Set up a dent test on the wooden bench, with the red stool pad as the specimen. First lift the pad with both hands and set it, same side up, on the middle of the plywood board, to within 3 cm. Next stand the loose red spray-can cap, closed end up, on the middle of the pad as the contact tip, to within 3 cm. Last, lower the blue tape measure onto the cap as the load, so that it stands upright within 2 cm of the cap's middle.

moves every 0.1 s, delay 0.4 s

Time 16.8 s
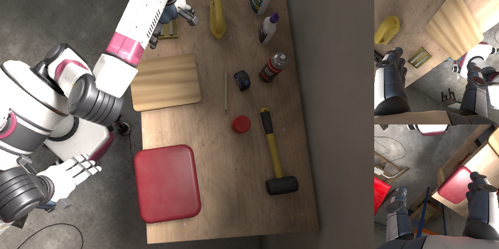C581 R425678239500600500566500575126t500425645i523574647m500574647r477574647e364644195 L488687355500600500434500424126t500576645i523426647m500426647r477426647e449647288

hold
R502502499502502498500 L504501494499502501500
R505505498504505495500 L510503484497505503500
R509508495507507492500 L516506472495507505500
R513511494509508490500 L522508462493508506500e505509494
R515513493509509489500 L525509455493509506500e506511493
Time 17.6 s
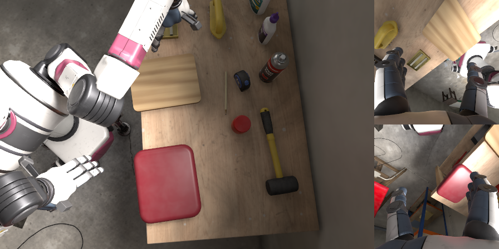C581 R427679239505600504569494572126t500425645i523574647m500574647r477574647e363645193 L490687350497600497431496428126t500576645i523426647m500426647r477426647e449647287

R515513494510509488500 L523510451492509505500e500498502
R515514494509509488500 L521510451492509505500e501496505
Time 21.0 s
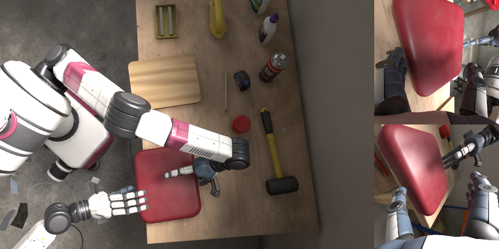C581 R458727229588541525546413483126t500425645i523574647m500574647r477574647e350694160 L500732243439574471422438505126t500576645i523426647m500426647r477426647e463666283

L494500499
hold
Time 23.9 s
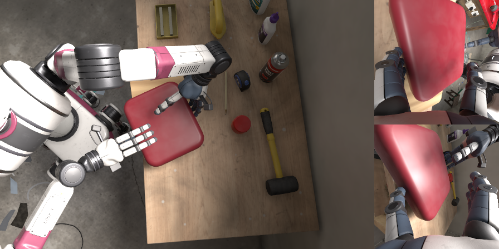C581 R463717277575544550551414500126t500423644i523574647m500574647r477574647e380681180 L493721301453575453423439480126t500576645i523425646m500425646r477425646e453640305

R507498545502494497500 L491500547499494503500m500512504e514505522
R507499542502495497500t500521507 L492501543499495503500i500511503r500514504e516509518
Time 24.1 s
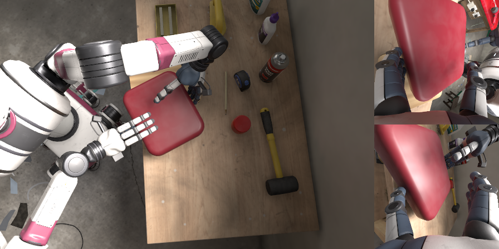C581 R463717286572544554551414502126t500423644i523574647m500574647r477574647e385682184 L492721311456576451424440476126t500576645i523425646m500425646r477425646e455640307

R506500538502495497500t500522507 L492502537499496502500m500513504r500515504e516511515
R505501529502497496500 L493504527498497502500e513509514
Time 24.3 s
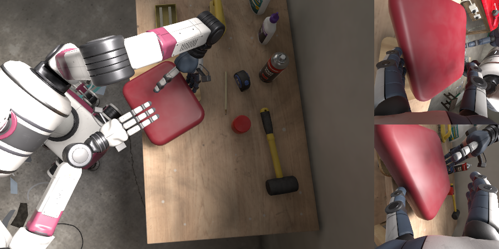C581 R463717294569544558551414504126t500424644i523574647m500574647r477574647e389680190 L491721321458575449425440472126t500576645i523425647m500425646r477425646e457641309

R504503519502499496500 L494506515e509506512
R504503510 L496506504e506504507
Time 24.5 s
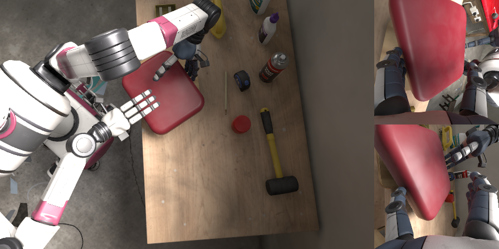C581 R464717303566544561551414507126t500424645i523574647m500574647r477574647e393679196 L490721331461575447427440468126t500576645i523425647m500425646r477425646e460642314

R505501504 L496503498e503502504
R504499503t500522507
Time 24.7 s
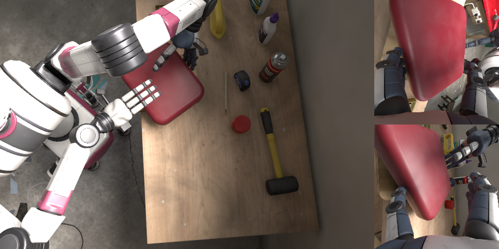C581 R464717311563544563551414509126t500424645i523574647m500574647r477574647e397679201 L489721340463576446428440465126t500576645i523426646m500425646r477425646e463644317

hold
Li500511504r500514505
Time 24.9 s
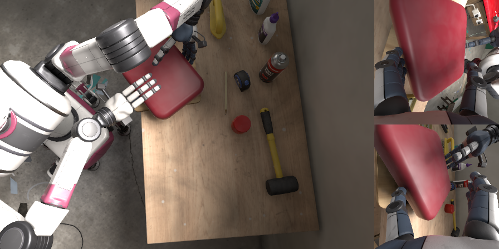C581 R464718315563544564550414510126t500424645i523574647m500574647r477574647e398680204 L489722344464576445429440464126t500576645i523426646m500426646r477426646e465645320

L496501497
R504502503 L496504497m500513504
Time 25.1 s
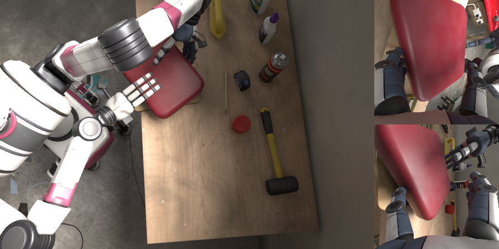C581 R464719315563544564550414510126t500424645i523574647m500574647r477574647e399681205 L489723345464576445429440464126t500576645i523426646m500426646r477426646e465645320

R504507503 L496508497r500515505
R504511503 L496513496
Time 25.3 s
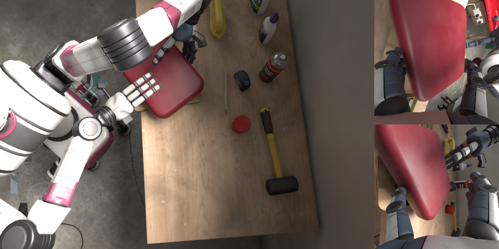C581 R464719315563544564550414510126t500424645i523574647m500574647r477574647e399681205 L489723345464576445429440464126t500576645i523426646m500426646r477426646e465645320

R504513502 L495515496
R504510503 L495511496
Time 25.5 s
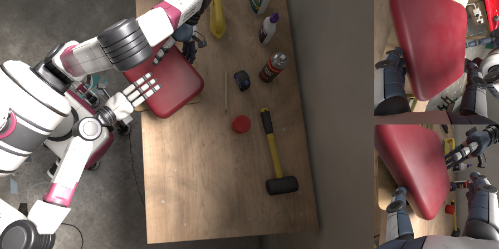C581 R464719315563544564550414510126t500424645i523574647m500574647r477574647e399681205 L489723345464576445429440464126t500576645i523426646m500426646r477425646e465645320

R504505503 L495507497
R504501503
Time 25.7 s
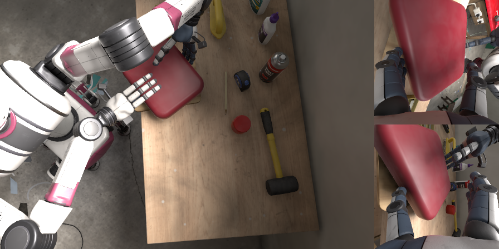C581 R464722315563544564550414510126t500424645i523574647m500574647r477574647e399683204 L489725345464576445429440464126t500576645i523426647m500426646r477426647e466646320

hold
L496500496
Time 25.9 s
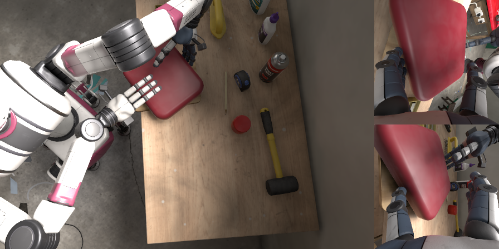C581 R464725315563544564550414510126t500424645i523574647m500574647r477574647e400685204 L489729345464576445429440464126t500576645i523426647m500426646r477426647e467647321

hold
Rt500522506 L496500496498501503500
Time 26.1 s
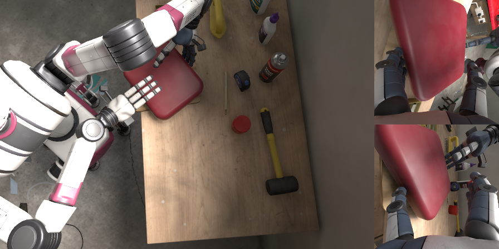C581 R464726315563544564550414510126t500424645i523574647m500574647r477574647e400687204 L489730345464576445429440464126t500576645i523426647m500426646r477426647e467647321

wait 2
Lr500516504
Rt500521506
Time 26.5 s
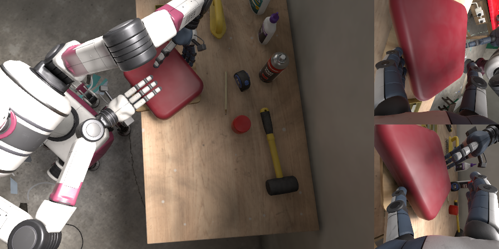C581 R464726315563544564550414510126t500425645i523574647m500574647r477574647e400687204 L489730345464576445428440464126t500576645i523426647m500426646r477426647e467647321

hold
R501497500 L499500499t500493500i500504502m500504502r500505502
R493496494t500520506 L507499505t500488500i500501501m500501501r500501501
R489492491 L512492509t500489500i500500499m500501500r500500501
R490485492t500511503 L512479509t500491500i500500499m500500499r500499500e502501508
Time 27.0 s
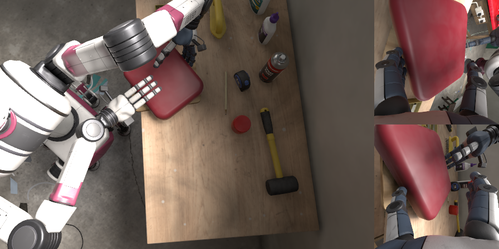C581 R464726315563544564550414510126t500425645i523574647m500574647r477574647e400687204 L489730345464576446429440464126t500576645i523426647m500426647r477426646e467647321

R492475493t500493498 L512468503500500499500t500493499i500499499m500499499
R490465490t500484495 L518462494501501495500t500494500
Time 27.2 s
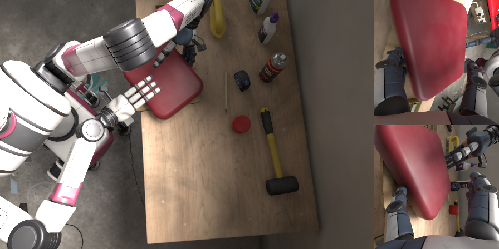C581 R464726315563544564550414510126t500427646i523574647m500574647r477574647e400687203 L489730345464575445429440464126t500574645i523426647m500426647r477427646e468648321

R485465483t500483495 L526468482502502492500t500495499
R480475472t500488496 L534483470503502489500t500500501i500502501m500502501r500501500e493497480
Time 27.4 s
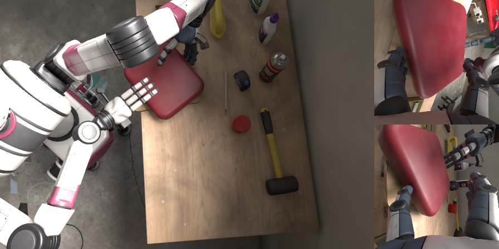C581 R461724313564542565548413509116t500440650i523574647m500574647r477574647e399689201 L491729347462574445429438465121t500566646i523427647m500427647r477427647e469649324

R476487463e468484467 L538496460503501488500t500499502i500507502m500506502r500506502e496502473
R475494459e464489465 L539500456503501488500t500502500i500507500m500507500r500506500e497505474
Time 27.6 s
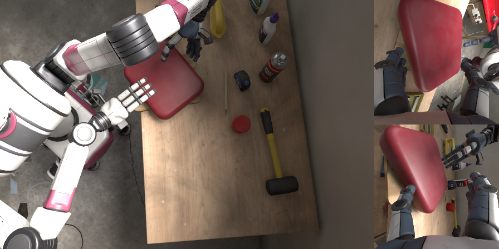C581 R460720311564541565548413508114t500442651i523574647m500574647r477574647e397686199 L494722348463574445429439465117t500561646i523427646m500427647r477426647e468648324

R474496460 L539499457503501487500t500497499i500511499m500511499r500510499e497504477
R474497461t500499499 L539499458503501487500i500509499m500509499r500509499e497505478
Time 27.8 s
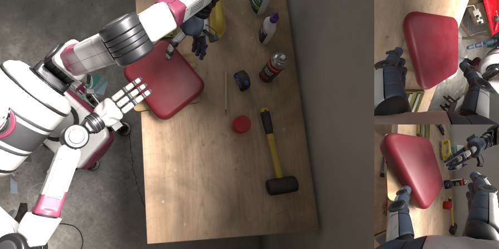C581 R457712308564541565548412508125t500431648i523574647m500574647r477574647e393679196 L499715345466577446425443465114t500558645i523426646m500426646r477426647e465645323

R476498463 L539500457503501487500i500511499m500510499r500509499e498507478
R480499468 L539501457503501487500i500505500m500504500r500509500e501510479
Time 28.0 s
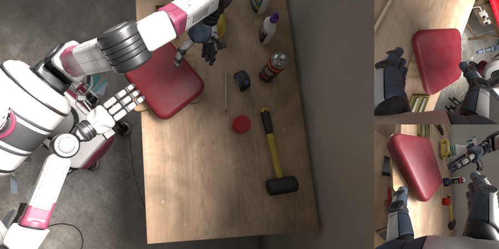C581 R452709301565541565548412508126t500426646i523574647m500574647r477574647e387676189 L507714337472581449421451465113t500559646i523428647m500428647r477428647e465646317

R486499477 L540502457503501487500t500504500i500505500m500505500r500504500e501510482
R491500487 L539503458503501487500t500502500r500504500e502512482
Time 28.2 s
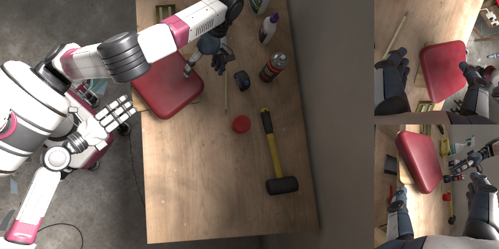C581 R447708292565540565547412508126t500425646i523574647m500574647r477574647e379675182 L515714328478585451416458465106t500558646i523435647m500435647r477434648e464647312

R496500494 L538509459503501487500t500500499e504515482
R499500497 L536519461502501487500t500498500i500502500m500502500r500501500e503519481
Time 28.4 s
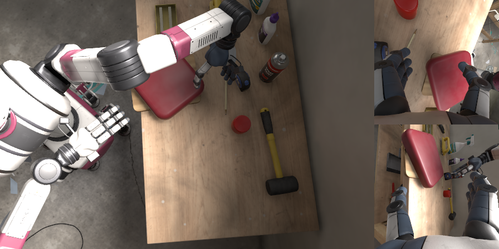C581 R442708284565540565547412507126t500425645i523574647m500574647r477574647e370674175 L524714319485588454413467465098t500556645i523441647m500441647r477440647e464648308

L531527467502501487500t500488501i500507501m500507501r500506501e504520480
L522529476502501489500t500498500i500501500m500501500r500501500e501516482
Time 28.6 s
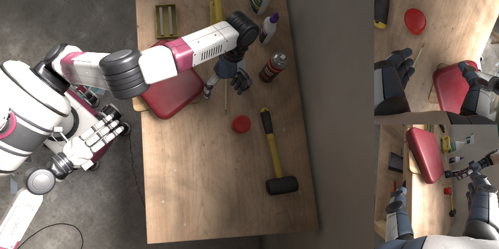C581 R438707279565540565547412507126t500425645i523574647m500574647r477574647e364673172 L532714311492590456410475465096t500557645i523444646m500443647r477444647e465651304

L513525486502501492500i500499500m500499500
L507517493r500498499
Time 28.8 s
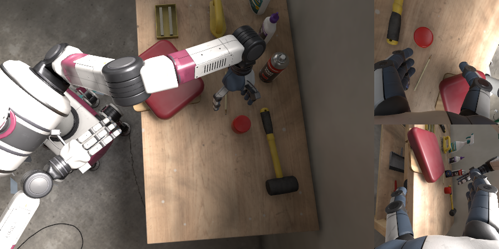C581 R437707278565540565547412508126t500425645i523574647m500574647r477574647e362672171 L540715302500591459407484466095t500558645i523445646m500445647r477445647e466654300

L504509497
Lt500501500
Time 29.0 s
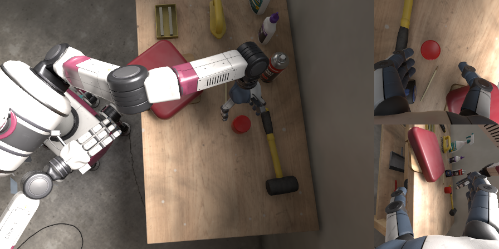C581 R437707277564541565548412508126t500425645i523574647m500574647r477574647e361672171 L547721295507591460406493467091t500556645i523447647m500447647r477446647e467658296

hold
L500500500
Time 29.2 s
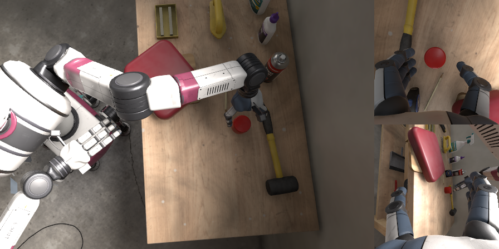C581 R437707277564541565548412508126t500425645i523574647m500574647r477574647e361672171 L550726291512591461405499467088t500553645i523448647m500448647r477448647e467661294

hold
L500501500t500496500i500503500m500503500r500504500
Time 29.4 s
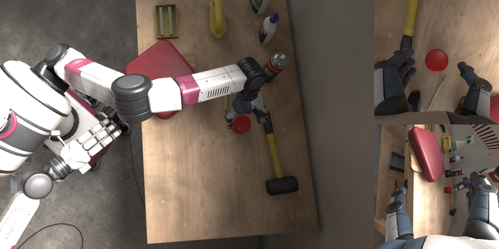C581 R437707277564541565548412508126t500425645i523574647m500574647r477574647e361672171 L551728291513592462405500468091t500555645i523447647m500446647r477447647e468662293

L501506500t500494500i500505500m500504500r500506500
L501512500t500495500m500504500
L501520501i500505500m500505500r500506500
L500525500i500505500m500505500r500506500
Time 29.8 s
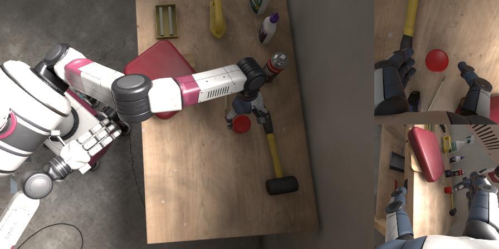C581 R437707277564541565548412508126t500425645i523574647m500574647r477574647e361672171 L551729291513591462405500467092t500555645i523447647m500446647r477446646e468662293

L500525500t500498500i500505500m500505500r500505500
L500521500t500497500i500505500m500505500r500505500
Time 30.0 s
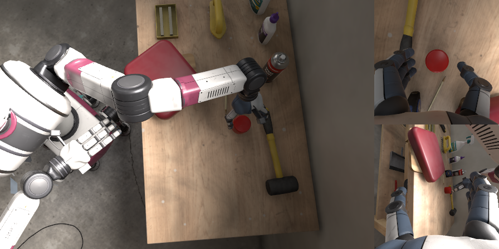C581 R437707277564541565548412508126t500425645i523574647m500574647r477574647e361672171 L551729291513591462405500467087t500553645i523449647m500448647r477449646e468662293

L500515501t500496500i500505500m500505500r500505500
L500510501t500496500i500505500m500505500r500505500e502506498
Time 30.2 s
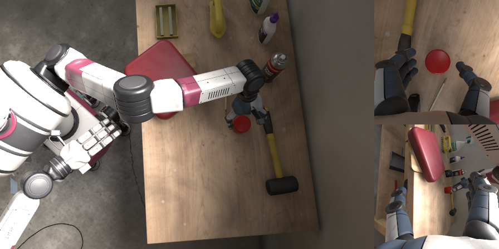C581 R437707277564541565548412508126t500425645i523574647m500574647r477574647e361672171 L551733291513591462405500467083t500551645i523451647m500450647r477452646e469664293

L500505500t500496500i500505500m500505500r500505500e501504498
Lt500496500i500505500m500505500r500505500e500502498
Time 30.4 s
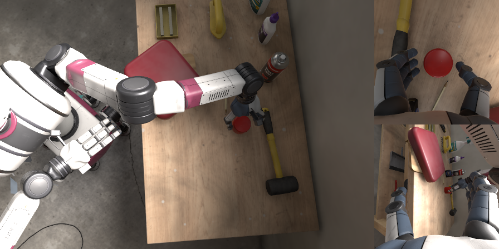C581 R437707277564541565548412508126t500425645i523574647m500574647r477574647e361672171 L551739291513591462405500468080t500551645i523454647m500453647r477456646e470666293

Lt500496500i500505500m500505500r500505500
Lt500496500i500505500m500505500r500505500
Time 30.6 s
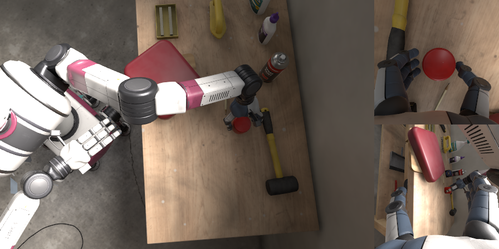C581 R437707277564541565548412508126t500425645i523574647m500574647r477574647e361672171 L551742291513591462405500468075t500549645i523457647m500456647r477458646e470667293

Lt500495500i500505500m500505500r500505500
Lt500500499i500505500m500501500r500505500
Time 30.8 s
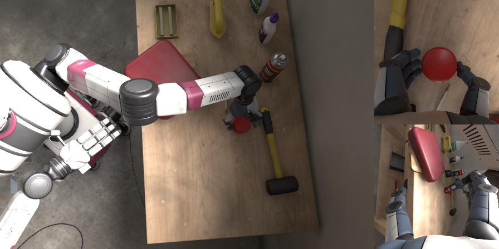C581 R437707277564541565548412508126t500425645i523574647m500574647r477574647e361672171 L551743291513591462405500467070t500547645i523460647m500459647r477461646e470668292

Lt500501500i500505500r500505500
Lt500501500i500505500r500505500
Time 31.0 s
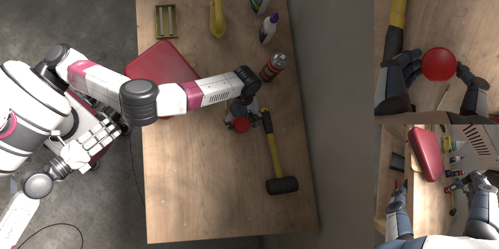C581 R437707277564541565548412508126t500425645i523574647m500574647r477574647e361672171 L551743291513591462405500467065t500545645i523463647m500462647r477464646e470668292

Li500505500r500505500
Li500501500r500505500
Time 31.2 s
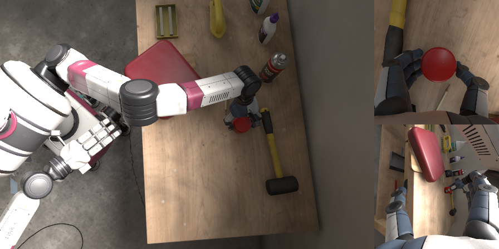C581 R437707277564541565548412508126t500425645i523574647m500574647r477574647e361672171 L551743291513591462405500467063t500543645i523465647m500463647r477467646e470668292

Lt500498500i500501500m500501500r500501500
Lt500492499i500503499m500504499r500501499
